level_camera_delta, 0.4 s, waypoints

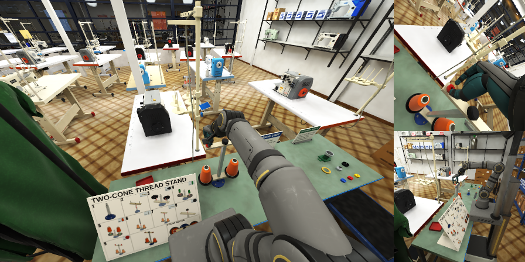R 49 409 411, 0 100 3, -37 -3 93, 7, tips 13 25 104, 13 52 105, 6 36 62. Base. Camera 775, 0 64 77, 100 0 0

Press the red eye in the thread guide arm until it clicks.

R501502500500500500493t499506500i501492500m500500500 B500500500
